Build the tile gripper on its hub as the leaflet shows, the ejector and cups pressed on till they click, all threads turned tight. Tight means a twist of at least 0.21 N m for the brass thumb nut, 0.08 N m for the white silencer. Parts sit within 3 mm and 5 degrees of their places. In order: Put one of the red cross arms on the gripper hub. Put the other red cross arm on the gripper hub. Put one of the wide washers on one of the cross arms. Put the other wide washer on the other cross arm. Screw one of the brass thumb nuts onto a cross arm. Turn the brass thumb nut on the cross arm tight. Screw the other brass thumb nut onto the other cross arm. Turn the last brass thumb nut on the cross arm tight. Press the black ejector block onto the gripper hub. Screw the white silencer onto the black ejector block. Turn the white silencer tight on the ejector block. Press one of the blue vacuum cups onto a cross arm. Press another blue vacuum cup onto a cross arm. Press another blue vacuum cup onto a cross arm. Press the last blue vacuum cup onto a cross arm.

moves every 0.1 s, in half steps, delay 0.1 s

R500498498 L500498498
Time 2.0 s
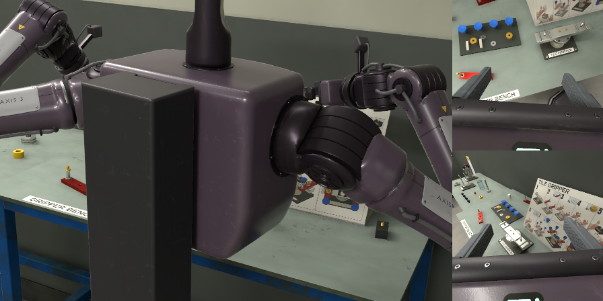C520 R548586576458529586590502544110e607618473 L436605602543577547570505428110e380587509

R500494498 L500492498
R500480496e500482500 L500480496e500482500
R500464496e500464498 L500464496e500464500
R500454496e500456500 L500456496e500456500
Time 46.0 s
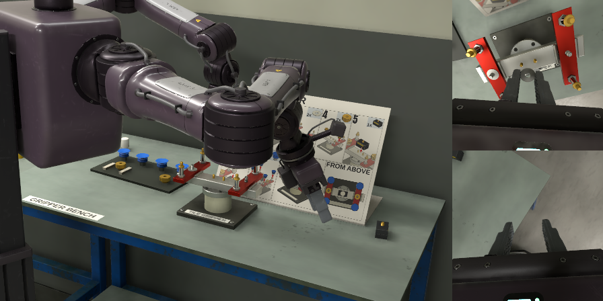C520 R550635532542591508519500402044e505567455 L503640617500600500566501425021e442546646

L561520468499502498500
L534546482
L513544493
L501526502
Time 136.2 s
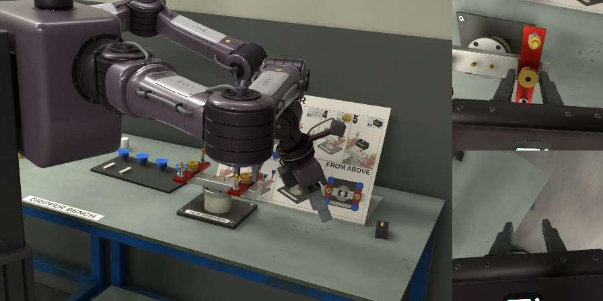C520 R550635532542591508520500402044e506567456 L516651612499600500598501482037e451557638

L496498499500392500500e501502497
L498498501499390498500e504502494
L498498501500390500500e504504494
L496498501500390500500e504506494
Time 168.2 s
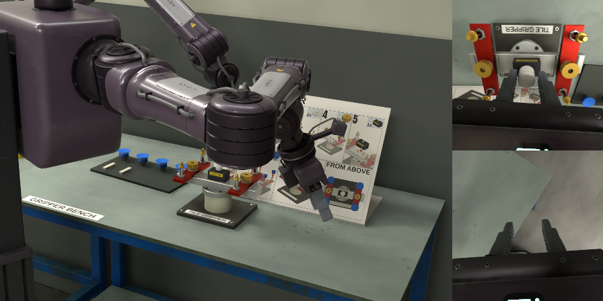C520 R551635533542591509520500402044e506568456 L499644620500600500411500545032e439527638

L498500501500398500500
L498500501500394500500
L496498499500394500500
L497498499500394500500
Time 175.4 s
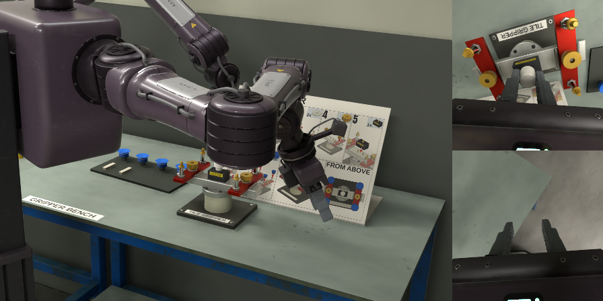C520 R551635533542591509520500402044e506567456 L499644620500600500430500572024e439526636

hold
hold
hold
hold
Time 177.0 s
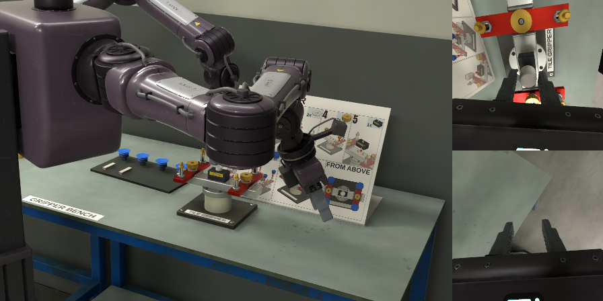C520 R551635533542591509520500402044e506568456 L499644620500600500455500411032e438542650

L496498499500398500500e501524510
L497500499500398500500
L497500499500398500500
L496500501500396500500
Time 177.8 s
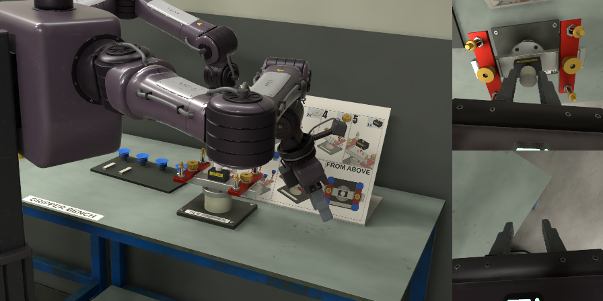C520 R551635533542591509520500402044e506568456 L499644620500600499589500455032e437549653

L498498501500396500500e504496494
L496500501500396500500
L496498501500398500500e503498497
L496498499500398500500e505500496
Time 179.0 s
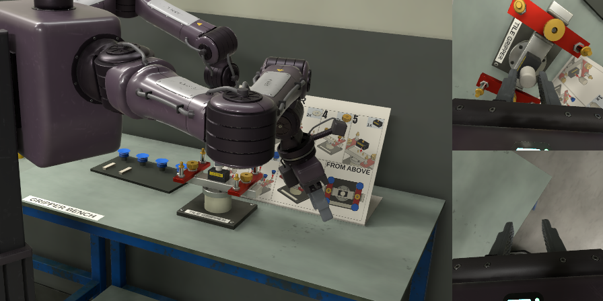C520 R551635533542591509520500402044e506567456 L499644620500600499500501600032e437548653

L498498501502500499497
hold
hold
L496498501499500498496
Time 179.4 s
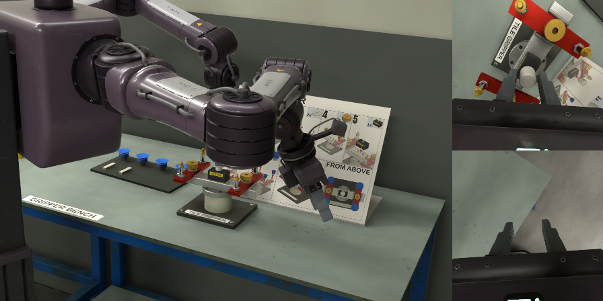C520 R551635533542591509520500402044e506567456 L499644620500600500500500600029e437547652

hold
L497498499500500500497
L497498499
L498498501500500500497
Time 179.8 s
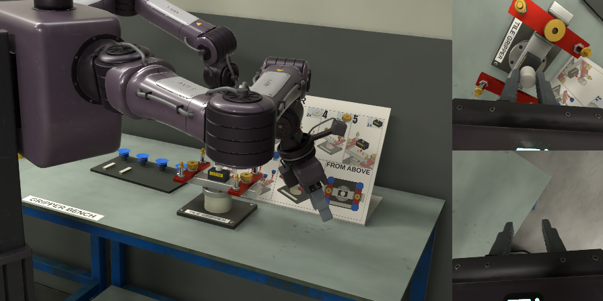C520 R551635533542591509520500402044e506567456 L499644620500600500500500600025e437547652

hold
hold
L496498501500508500496
L496498501500544500509
L496500501500582500500
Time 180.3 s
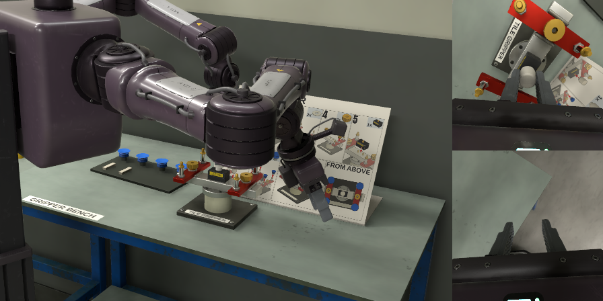C520 R551635533542591509520500402044e506567456 L499644620500600500506500600024e437547652

L496500501500600500500
L496500501500602500500e506472481
L496498501500604500500
L496498499502604499500
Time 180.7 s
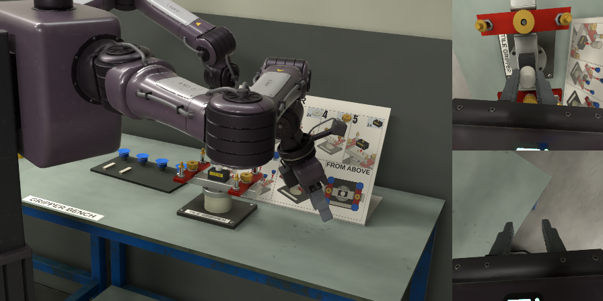C520 R551635533542591509520500402044e506568456 L499644620500600500572500569024e438541649

L496498499500602500500e505472479
L496498499500604500500
L496498499499604498500
L496498499500604500500e505472473
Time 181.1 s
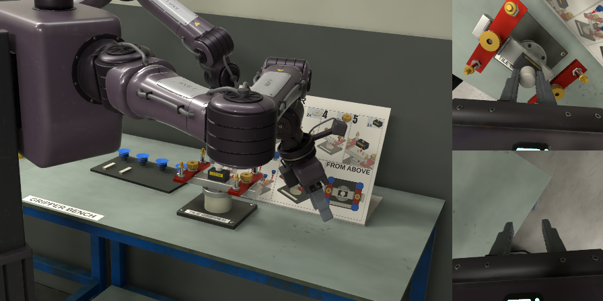C520 R551635533542591509520500402044e506567456 L499644620500600500600500497024e438535645

L496498499500604500500
L496498499500602500500e505488485
L496498499500602500500e503500497
L496498499499604498500e503502497
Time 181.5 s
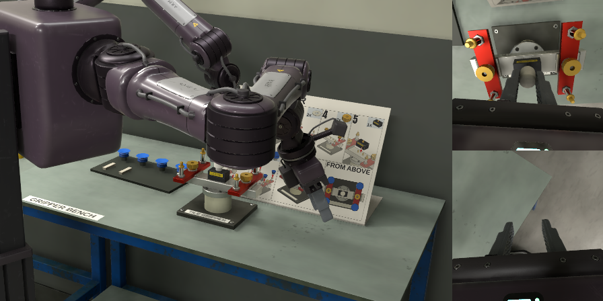C520 R551635533542591509520500402044e506567456 L499644620500600500569500427024e439531642

L496498499499604498500e503502497
L496498499500602500500e504504499
L496498501500602500500e504504499
L494498502500604500500e504502499
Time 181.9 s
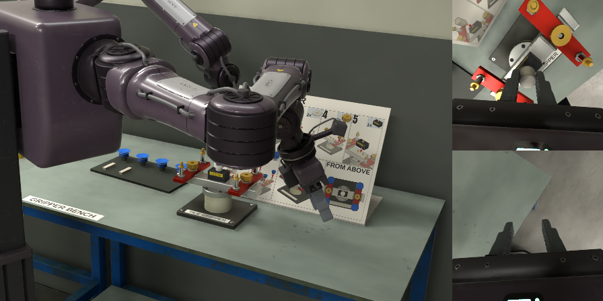C520 R551635533542591509520500402044e506567456 L499644620500600500497500400024e439531641

L494498502500604500500e504502499
L494498502500602500500e503502497
L496498501500602500500e503502497
L496498501500604500500e505504496
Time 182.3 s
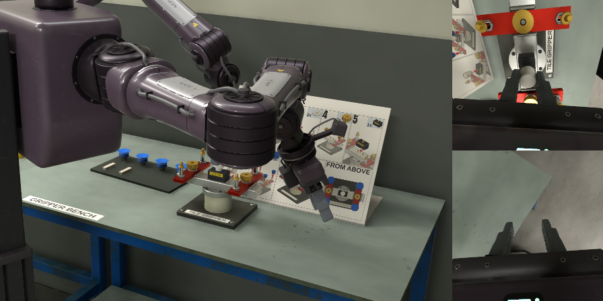C520 R551635533542591509520500402044e506567456 L499644620500600500427500432024e439531641

L496498501500604500500e503502497
L496498501500602500500e503502497
L496498501500602500500
L496498501500604500500
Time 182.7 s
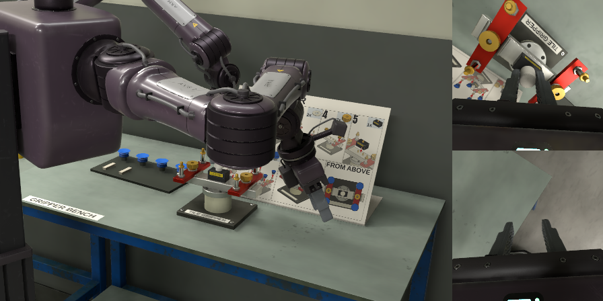C520 R551635533542591509520500402044e506568456 L499644620500600500400500503024e439530640

L496498501502604499500
L496498501502596499500
L496498501500560500500
hold
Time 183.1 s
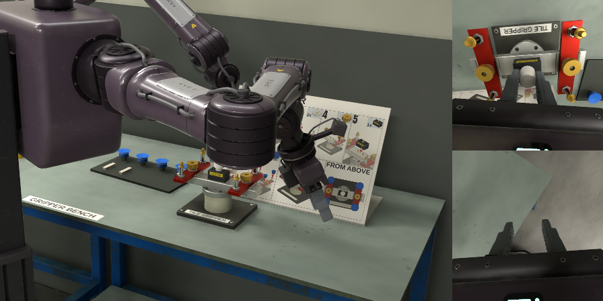C520 R551635533542591509520500402044e506568456 L499644620500600500427500569024e439526635

hold
hold
L496498501500500500510
L496498501500500500508
hold
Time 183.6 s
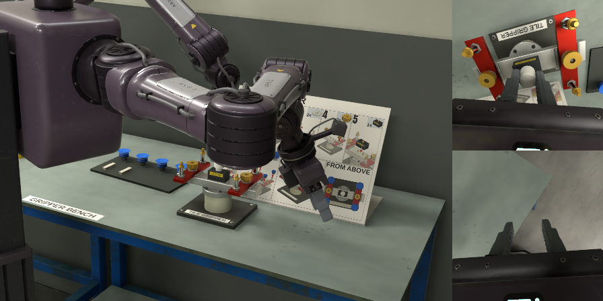C520 R551635533542591509520500402044e506568456 L499644620500600500430500572024e439525634

hold
hold
hold
L497500499500474500500
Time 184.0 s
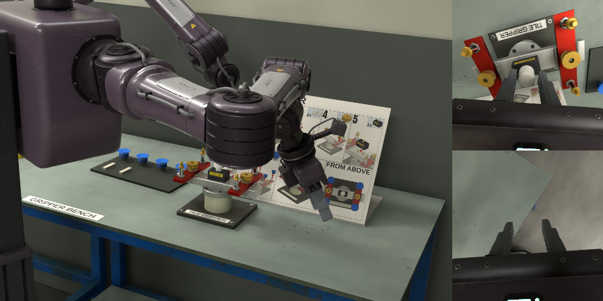C520 R551635533542591509520500402044e506568456 L499644620500600500430500571032e439525634

L497500499500430500500
L498498501500402500500
L496498501500392500500
L496500499500392500500
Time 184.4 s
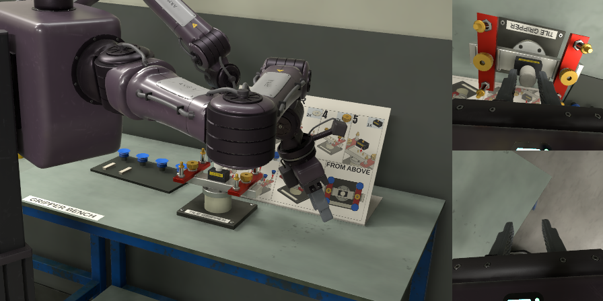C520 R551635533542591509520500402044e506568456 L499644620499600500401500514032e439530640

L497500499502390499500
L497498499502390499500
L497498499500392500500
L496500501499392498500
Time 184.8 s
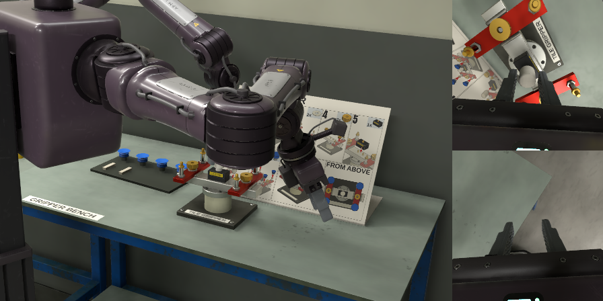C520 R551635533542591509520500402044e506568456 L499644620500600500423500436032e438537646

L496500501500392500500
L496498501500392500500e502526512
L497498499500392500500
L497498499500390500500
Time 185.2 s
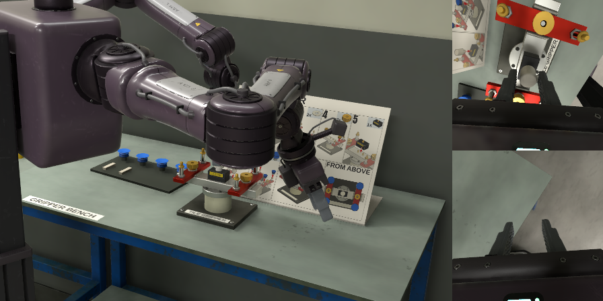C520 R551635533542591509520500402044e506567456 L499644620500600500495500400032e437543650

L497500499500390500500
L496500501500392500500
L496500501500392500500e503516503
L498498501500390500500e505502496
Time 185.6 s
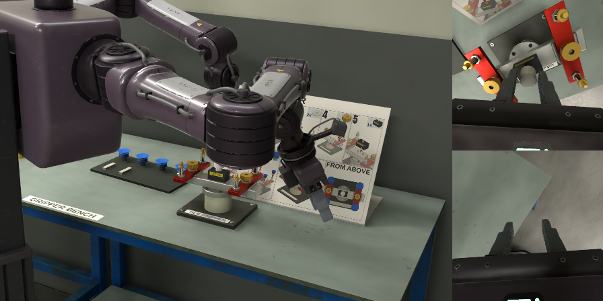C520 R551635533542591509520500402044e506567456 L499644620500600500570500429032e437549653

L497498499500390500500e505502496
L497498499500392500500e505504496
L496498499500392500500e504496494
L496498499500390500500e503502497
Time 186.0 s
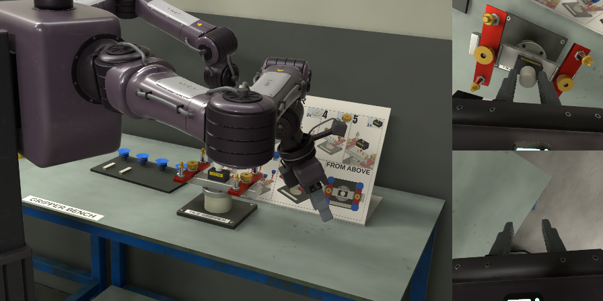C520 R551635533542591509520500402044e506567456 L499644620500600500600500504032e437549653

L496500499500390500500e503502497
L498500501500392500500e504506499
L498498501500392500500e505500496
L496498501500390500500e503500497
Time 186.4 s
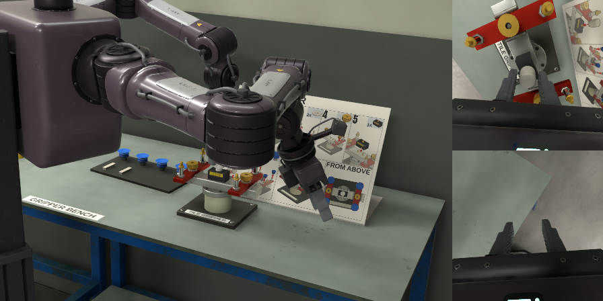C520 R551635533542591509520500402044e506567456 L499644620500600500564500577032e437549653

L496498499500390500500e503500497
L497500499500392500500e502504499
L498500501500392500500e502502499
L496498501500414500500e503500497
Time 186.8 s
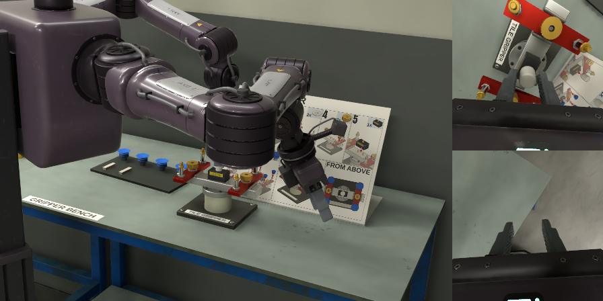C520 R551635533542591509520500402044e506567456 L499644620500600500487500599032e437549653

L496498501500458500500
hold
L497498499
L497498499499502498497
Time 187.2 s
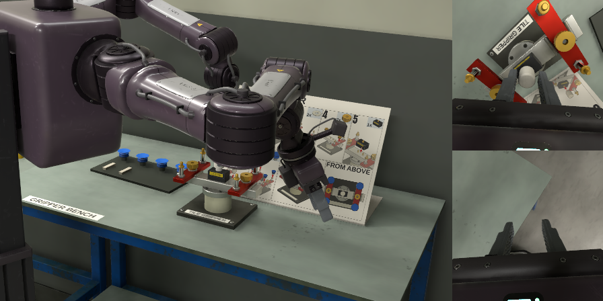C520 R551635533542591509520500402044e506567456 L499644620500600500469500595032e437549653

hold
L496498501500500500500
L498498501500500500497
hold
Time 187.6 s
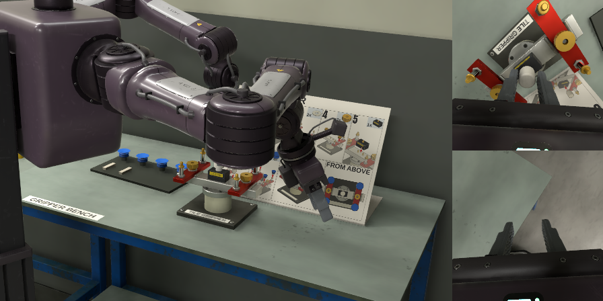C520 R551635533542591509520500402044e506567456 L499644620500600500469500595026e437549653

L497500499500500500497
L496500499
hold
L496500501500524500500
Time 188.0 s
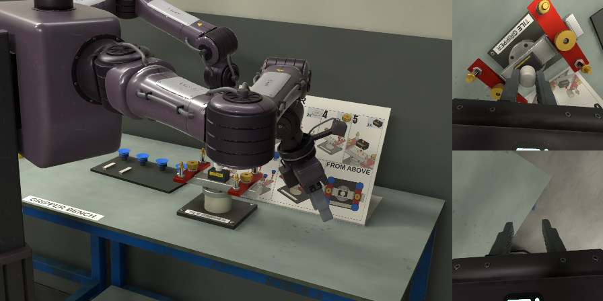C520 R551635533542591509520500402044e506567456 L499644620500600500469500595024e437549653

L496500501500568500500
L496500501500600500500e505474485
L496500501500608500500
L496500501500608500500e506470481
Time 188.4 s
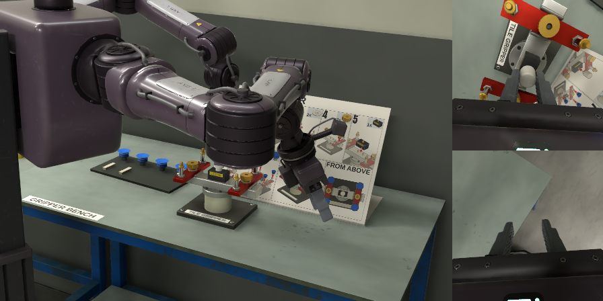C520 R551635533542591509520500402044e506567456 L499644620500600500533500594024e437545651

L496500501500610500500
L496500501502610499500
L496500501502610499500e506470476
L496498501500610500500
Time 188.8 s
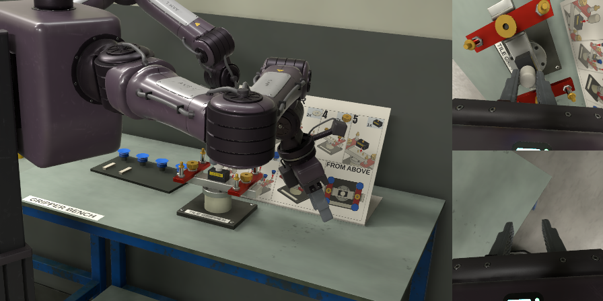C520 R551635533542591509520500402044e506567456 L499644620500600500592500539024e438538647

L496498501500608500500
L496498501502608499500e504470471
L496498501501608497500
L496498501500610500500e503488486
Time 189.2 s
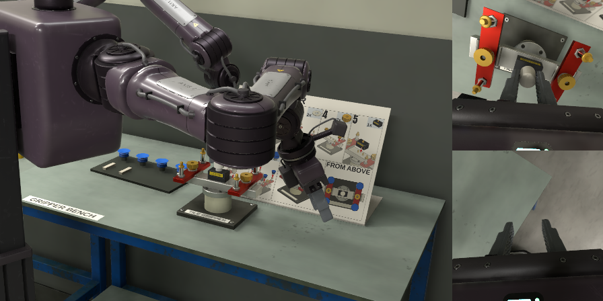C520 R551635533541591509520500402044e506568456 L499644620500600500591500459025e438531642

L496498499500610500500e505502496
L496498499500584500500
L494498500500540500500
hold
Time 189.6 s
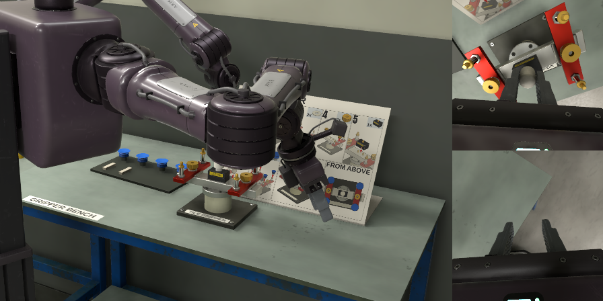C520 R551635533542591509520500402044e506567456 L499644620500600500552500415024e439530641

hold
L494500500500518500494e503514508
L494500500500538500500
L496500501500544500500
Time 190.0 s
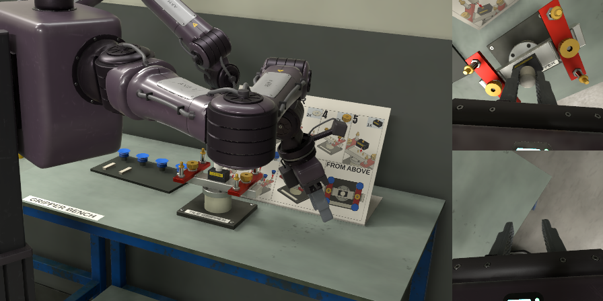C520 R551635533542591509520500402044e506568456 L499644620500600500539500408025e438531642

L496498501500546500500e506504498
L496498501500546500500e504510505
L496498501500542500500
L496498501500526500500
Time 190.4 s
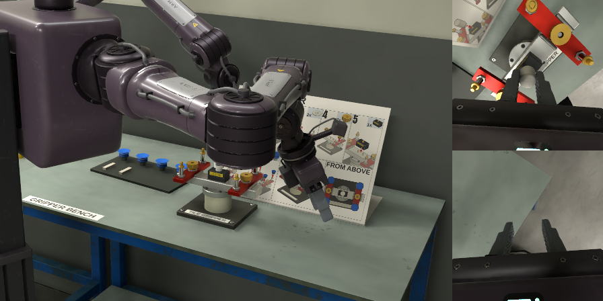C520 R551635533542591509520500402044e506567456 L499644620500600500507500400024e438531642

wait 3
L496496501
L496494501
L496492501
hold
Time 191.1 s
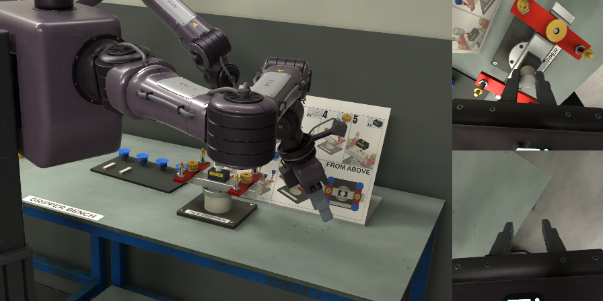C520 R551635533542591509520500402044e506567456 L499644620500600500503500400023e438531641

hold
L496492501500500500510
hold
hold
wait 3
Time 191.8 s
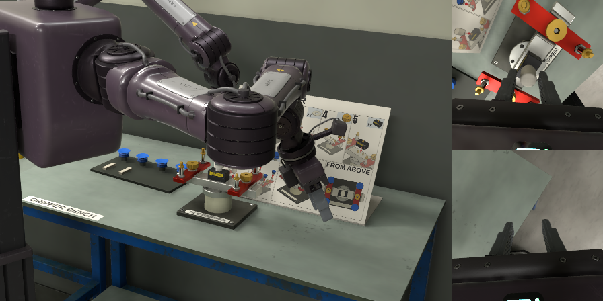C520 R551634533542590509520500402044e506567456 L499643620500600500503500400033e438530641

L497492499
L497476499
L489466510501496497518
L474466528502486493500
